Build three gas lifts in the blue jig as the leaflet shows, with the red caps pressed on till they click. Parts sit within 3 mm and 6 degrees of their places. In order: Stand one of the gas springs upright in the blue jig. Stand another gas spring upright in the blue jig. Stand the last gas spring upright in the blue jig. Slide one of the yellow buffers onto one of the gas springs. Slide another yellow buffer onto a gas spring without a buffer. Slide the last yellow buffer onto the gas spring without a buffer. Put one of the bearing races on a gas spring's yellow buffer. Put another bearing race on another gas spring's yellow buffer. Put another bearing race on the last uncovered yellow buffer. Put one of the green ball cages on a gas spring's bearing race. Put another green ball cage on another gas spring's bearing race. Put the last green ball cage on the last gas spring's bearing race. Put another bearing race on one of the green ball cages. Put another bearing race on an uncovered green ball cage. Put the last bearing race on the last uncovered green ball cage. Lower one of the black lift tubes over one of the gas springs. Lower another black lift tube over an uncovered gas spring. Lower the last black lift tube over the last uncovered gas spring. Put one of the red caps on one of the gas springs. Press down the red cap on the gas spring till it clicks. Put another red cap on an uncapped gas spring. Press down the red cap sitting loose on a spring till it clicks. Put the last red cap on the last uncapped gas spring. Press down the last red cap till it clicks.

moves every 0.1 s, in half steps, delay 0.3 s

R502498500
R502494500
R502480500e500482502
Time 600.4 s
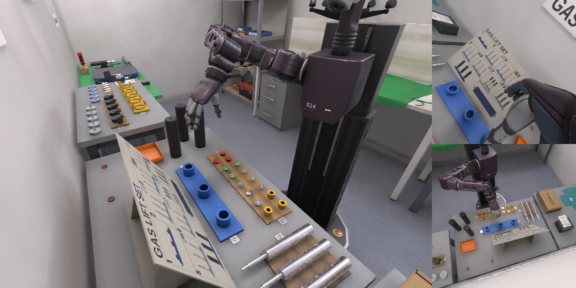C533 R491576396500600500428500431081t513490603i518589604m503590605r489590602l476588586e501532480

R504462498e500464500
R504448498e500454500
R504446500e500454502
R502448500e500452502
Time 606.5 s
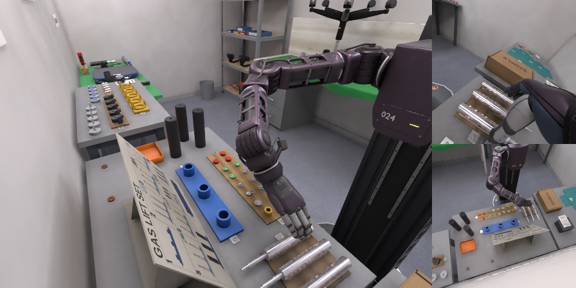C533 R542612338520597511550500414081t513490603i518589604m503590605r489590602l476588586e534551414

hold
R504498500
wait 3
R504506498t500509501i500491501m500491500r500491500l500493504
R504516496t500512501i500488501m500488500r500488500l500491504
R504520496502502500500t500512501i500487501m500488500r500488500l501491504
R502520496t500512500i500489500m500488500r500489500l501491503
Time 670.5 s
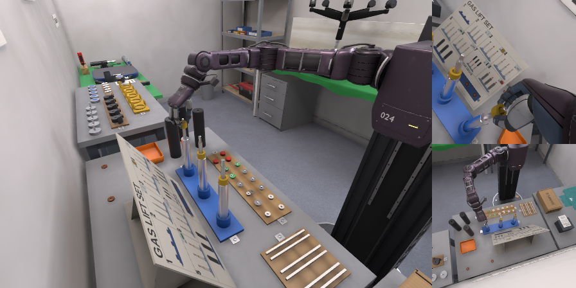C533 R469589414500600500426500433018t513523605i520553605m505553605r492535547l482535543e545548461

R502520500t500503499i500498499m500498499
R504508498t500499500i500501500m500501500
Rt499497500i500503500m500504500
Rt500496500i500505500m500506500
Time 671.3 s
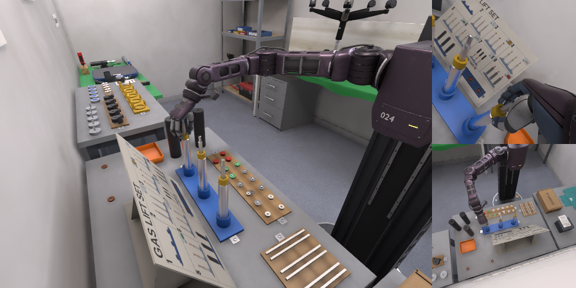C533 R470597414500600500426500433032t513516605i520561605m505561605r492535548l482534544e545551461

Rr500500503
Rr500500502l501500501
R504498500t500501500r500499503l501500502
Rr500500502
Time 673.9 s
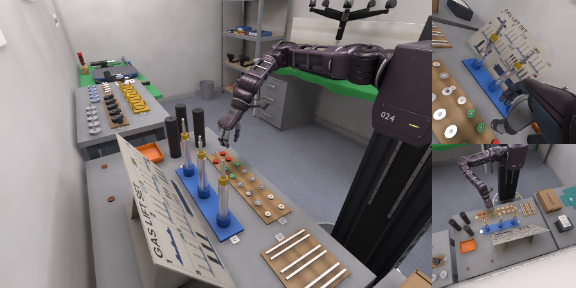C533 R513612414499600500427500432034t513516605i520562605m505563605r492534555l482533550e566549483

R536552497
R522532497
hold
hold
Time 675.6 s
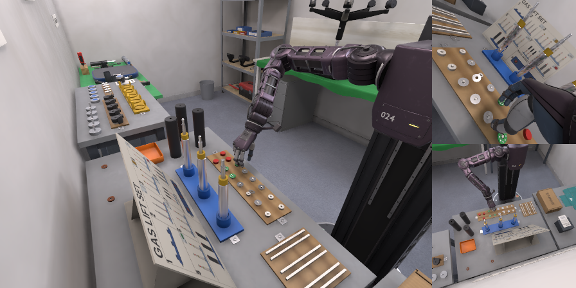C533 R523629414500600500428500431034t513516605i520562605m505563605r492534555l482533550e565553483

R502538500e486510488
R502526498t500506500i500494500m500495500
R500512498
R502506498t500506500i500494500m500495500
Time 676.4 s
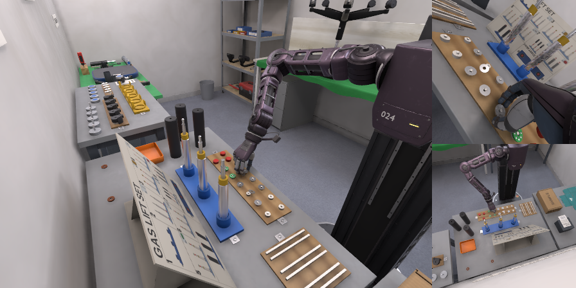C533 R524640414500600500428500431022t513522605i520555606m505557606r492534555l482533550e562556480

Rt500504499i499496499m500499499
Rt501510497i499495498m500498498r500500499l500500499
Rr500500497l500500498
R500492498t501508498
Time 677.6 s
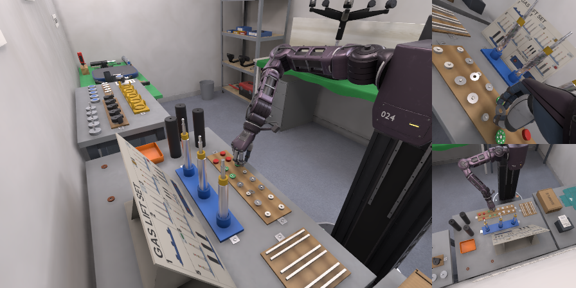C533 R519624414499600500428500431017t512523604i520553606m505553605r492534551l483533546e565551483

R428408498t502508498i499495499l500500499
R428408498500502500500r500500499l500500499
R426408499t502509497i499494498m500497499
R424410497t501509498
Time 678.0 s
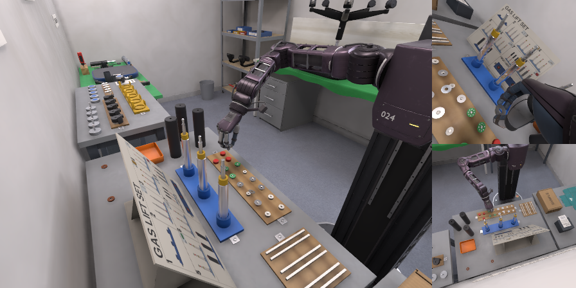C533 R503603414500600500427500432017t512524605i520553606m505553605r491535550l482534545e562548481

R422412497500502500500
R420420497
R416432499e454472440
R426454499
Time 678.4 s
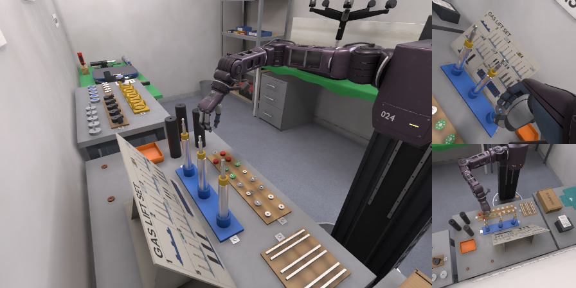C533 R489587414500600500426500432017t513524605i521553606m505553605r492535549l482534545e554546473

R442474500
R464492499
hold
hold
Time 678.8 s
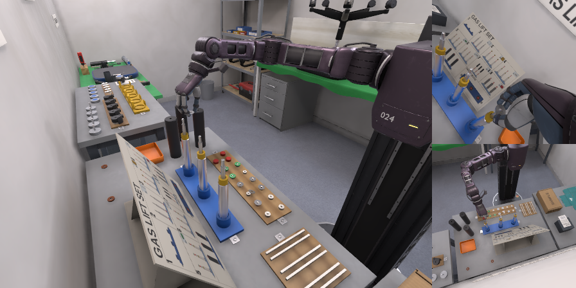C533 R472575414501600499426500433017t513524605i521553605m505553605r492535549l482534545e546541462

hold
hold
hold
hold
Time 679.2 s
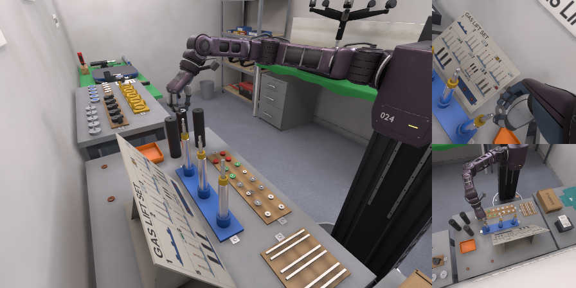C533 R470575414500600500426500433017t513524605i521553605m505553605r492535549l482534545e545541460

R504498500
hold
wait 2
R500518498498502498500
R498536498
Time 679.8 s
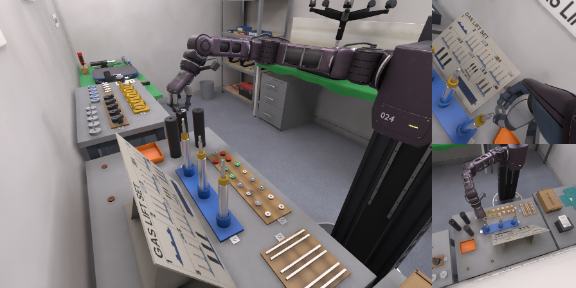C533 R470575414500600500426500433017t513524605i521553605m505553605r492535549l482534545e545541461

R500538498498500498500t500509498r500501499l500501499
R500528498
R502520498
R502518498
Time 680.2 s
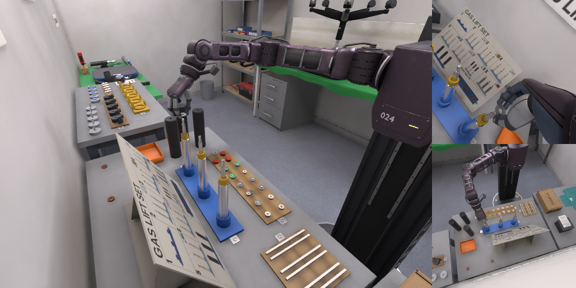C533 R470580414501600499426500433017t513524605i521553605m505553605r492535549l482534544e545544461

R504520498
R504520500t500507498i499496499m500498500
R502514500t500502500i500499500m500499500
R502506498t500499500i500501500m500501500
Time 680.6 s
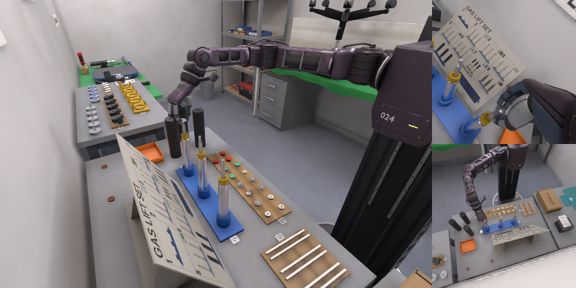C533 R470585414501600498426500433017t512524605i521553605m505553605r492536548l482535544e545545461

Rt500497500i500503500m500503500
Rt501495500i500505500m500505500
Rt501492500i499510500m500509500r500500501l500500501
Rt501494500i499507500m500506500r500497503l501498503
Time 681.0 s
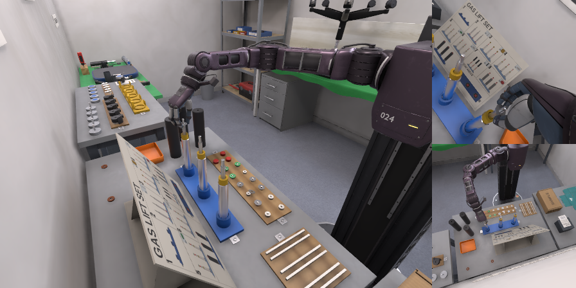C533 R470587414501600498426500433020t512522605i521554606m505555605r492536548l482535544e545546461

Rt500497500r500499503l500499503
hold
R502486500r500500502l501499503
R502462500l501499503
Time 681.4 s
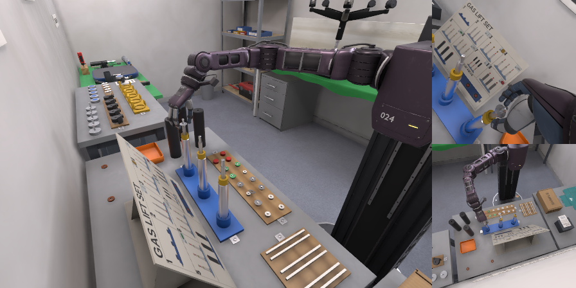C533 R470587414501600498426500433035t513515605i520563606m505562605r492534551l482534546e545546461

R512432496500498500500r500500502
R528408489500496500500r500500502
R551428482500494500500l500500501
R571484474500492500500r500500502
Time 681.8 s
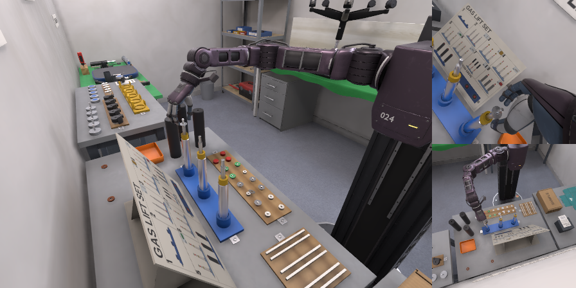C533 R470580414501600498426500433035t512515605i520563606m505562605r492534553l482533549e545544461

R579542471502490500500e532510545
R577578471502490500500r500500501
R573594471500490500500
R569600472500492500500
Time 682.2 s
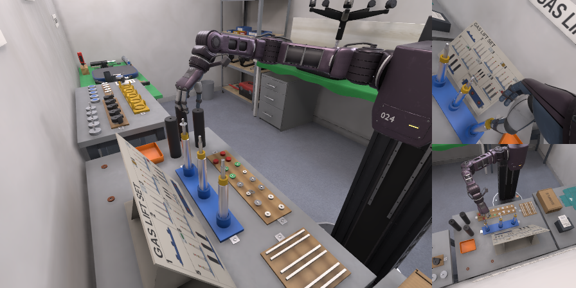C533 R482575409501600499429500429035t512515605i520563606m505562605r492534555l482533550e549542467

R567600474500492500500
R567600474500492500500
R567600476500492500500
R565600474500492500500
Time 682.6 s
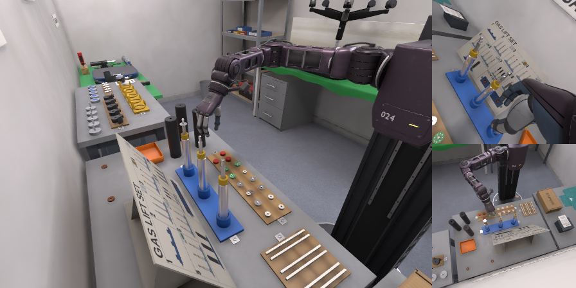C533 R496595404500600500434500425035t512515605i520563606m505562605r492534555l482533550e554547473

R563598476500492500500
R561594476500492500500
R553580480500494500500e494524490
R541558485500496500500e494518490
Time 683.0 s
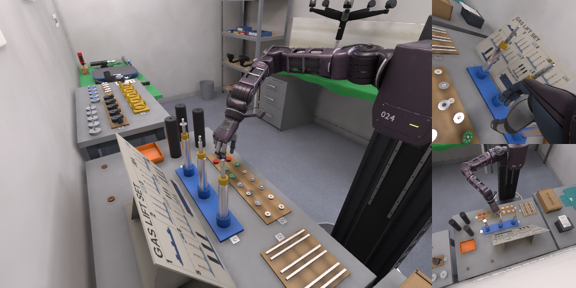C533 R509615399500600500438500422035t512515605i520563606m505562605r492534555l482533550e555553474

R524532491e496508494
R512514494e498502498
Re500500500
hold
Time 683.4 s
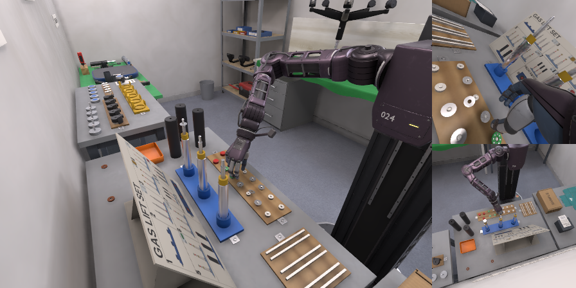C533 R518628396500600500441500420035t512515605i520563606m505562605r492534555l482533550e554557472

hold
R500514500
R500530500
R500542500
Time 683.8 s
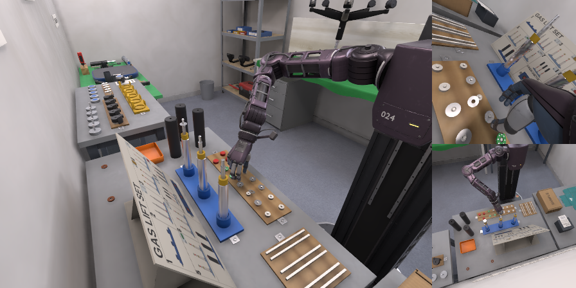C533 R518629396500600500441500420035t512515605i520563606m505562605r492534555l482533550e554557472

R500544500
R502538500
R502526498t500507500i500494500m500495500
R502512498
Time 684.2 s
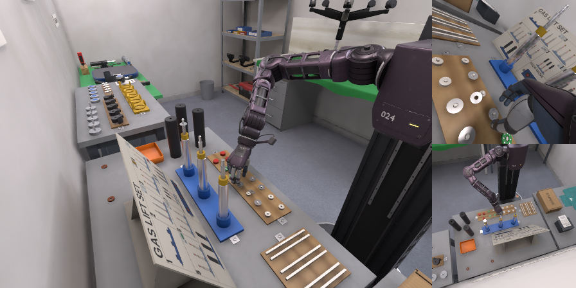C533 R517637396500600500441500420035t512515605i520563606m505562605r492534555l482533550e553560470

R502506498t500507500i500494500m500495500
Rt500506500i500493500m500495500
Rt500506500i500494500m500495500
Rt500506500i500493500m500495500
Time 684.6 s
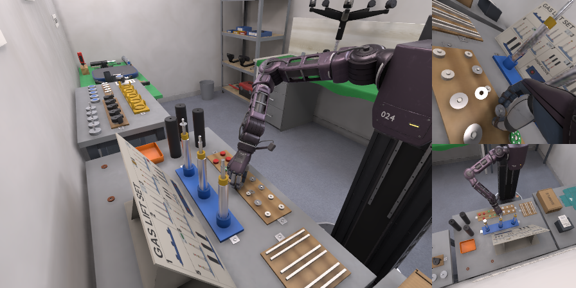C533 R518640396500600500441500420022t513522605i520557606m505557605r492534555l482533550e553562469

Rt500505498i500498499m500499499
Rt501510497i499496498m500497498r500500498l500500499
Rl500500498
Rt501510497i499495498m500495498r500500498l501500498
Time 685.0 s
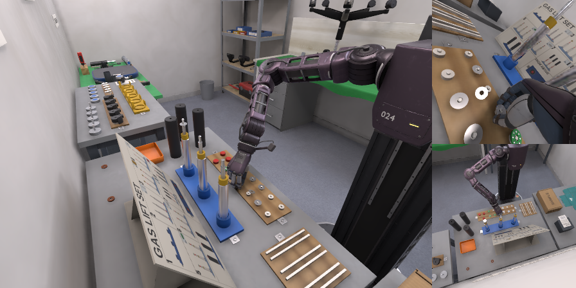C533 R518640396500600500441500420018t512524606i520553606m505555606r492534555l482533550e553562469

R500490498r500500498l501500498
R500476498r500500498l501500498
R498458498t500504499i500499500r500500498l500500498
R496440498r500500498l500500498
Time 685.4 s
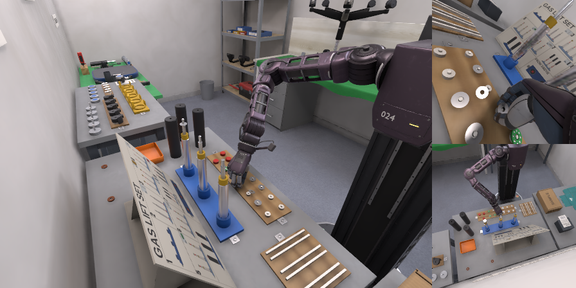C533 R518639396500600500441500420008t513530604i520550604m505551604r492534553l483533548e553562469

R492422496t500501500i500499500r500500498
R484406495t499498502i500499501m500498502r500500504l500500504
R478396493t499499502i500499501
R472394491t499500502i500498501m500498501
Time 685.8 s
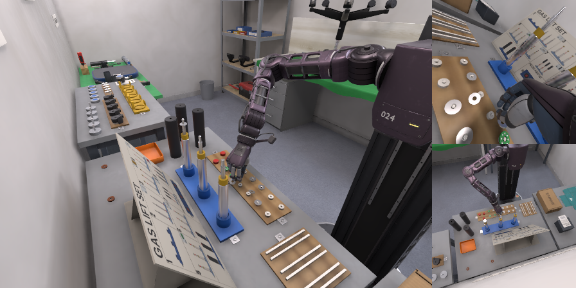C533 R517628396500600500440500420003t513534603i519548604m505551604r492534550l482533546e554557472

R472396491t500503500i500496500m500495500
R474408493t500505500i500495500m500495500
R484446495i500495500m500495500
Rt500501500i500499500m500499500
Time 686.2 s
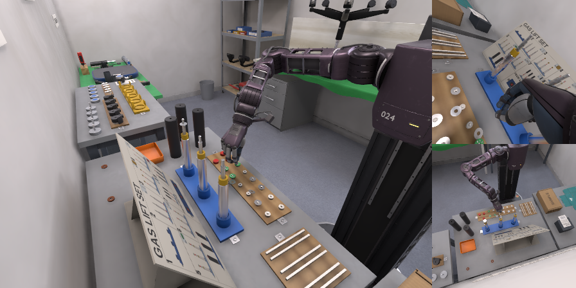C533 R511607395500600500441500420001t513533605i520546605m505548605r492534555l482533550e554551473

Rt501506498i499496499m500497499r500500499l500500499
R502500498t501509497i499495498m500496498r500500497l500500498
R508506500t501506498i500497499m500498499r500500498
R518520505500502500500t500495500i501508501m500507500r499500500l501500500
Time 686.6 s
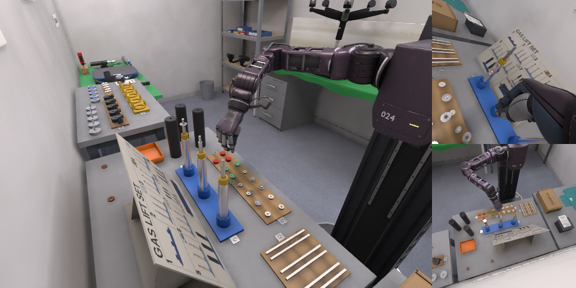C533 R509600395500600500441500420000t513536604i520543606m505544605r492534555l482533550e553549472

R532540511500504500500t500483501i501514501m500513500r500500502l500500501
R543560518500506500500t500480500i500517500m500515500
R553572520500506500500i499514499m500514500l500500501
R557576522500506500500i499508499r500500501
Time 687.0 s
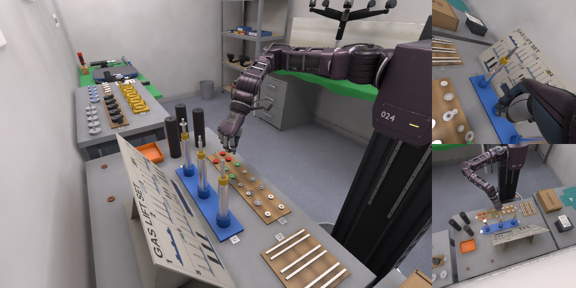C533 R512604396500600500440500420004t513533604i521549606m505549605r492534554l482533549e555550474

R557574520500506500500t500496500
R553568520500506500500
R543556516500504500500
R530540511502504500500
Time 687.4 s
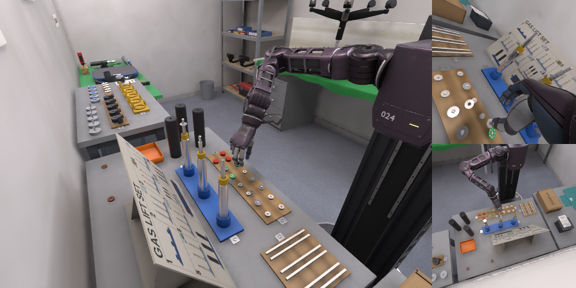C533 R524621401500600500436500423034t513516604i520562605m505563605r492534555l482533550e559553478

R518524505
hold
hold
hold
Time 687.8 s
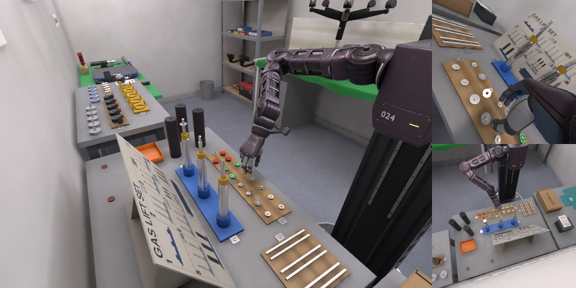C533 R529628403500600500434500425035t513516605i520562605m505563605r492534555l482533550e561556479

hold
hold
R500500500
hold
R500500498
R500500498
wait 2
R502512500
R502528500
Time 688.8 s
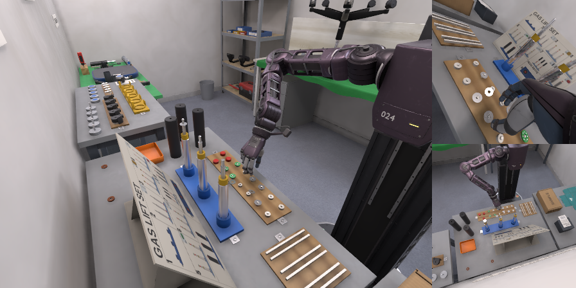C533 R529629403500600500434500425035t513516605i520562605m505563605r492534555l482533550e561556479

R504542498
R502546498
R502538498
R502526498t500507500i500495500m500496500
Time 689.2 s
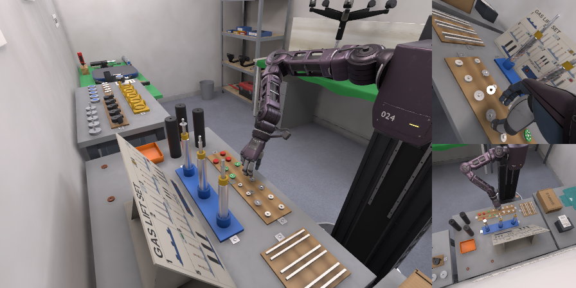C533 R530633403500600500434500425035t513516605i520562605m505563605r492534555l482533550e560558478

R502512500
R500504500i500495500m500496500
Rt500505500i500495500m500496500
Rt500504500i500495500m500496500
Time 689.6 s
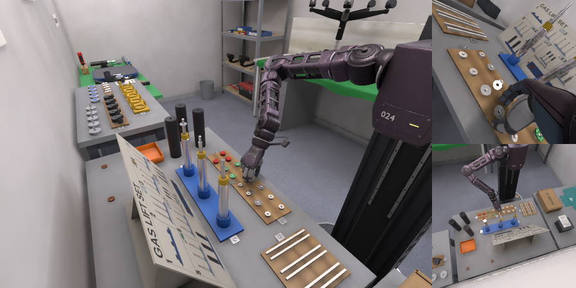C533 R530639403500600500434500425025t513521605i520558605m505560605r492534555l482533550e559561476

R502500498t500504500i500495500m500496500
Rt500499500i500499500m500496500
Rm500495500
Rt500506499i500497499m500499500
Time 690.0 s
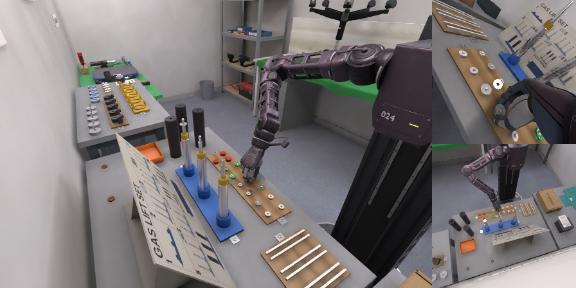C533 R530640403500600500434500425019t513524605i520555606m505556605r492534555l482533550e559561476

Rt501510498i499495499r500500498l500500498
Rt501508498i500496499m500501499
R500498498i499496499m500499499r500500497
R500484498i499495499m500497499l500501498
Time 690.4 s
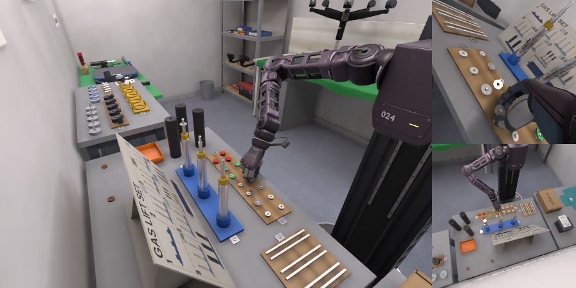C533 R530640403500600500434500425018t512524605i520554606m505555606r492534555l482533550e559561476

R500466498r500500498
R496442498t500506499
R490422496t500507499r500501498l500500499
R478404491498498500500l500500499
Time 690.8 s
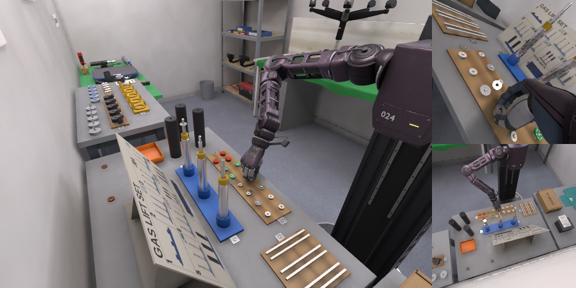C533 R529635403500600500434500425018t513524604i520554606m505555605r492534552l482534547e560559477

R470394487t501508498
R464392487500496500500
R461392485l501500499
R453394482500496500500r499500499e482474489
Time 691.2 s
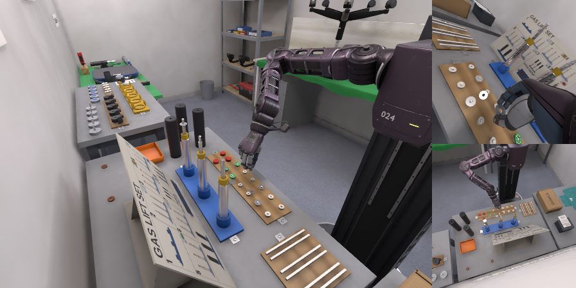C533 R525618402500600499434500424017t512524605i520554606m505555605r492535550l482534546e562553480

R449400478i499495498
R441406474500498500500l500501499
R431412470500498500500
R421424465500496500500
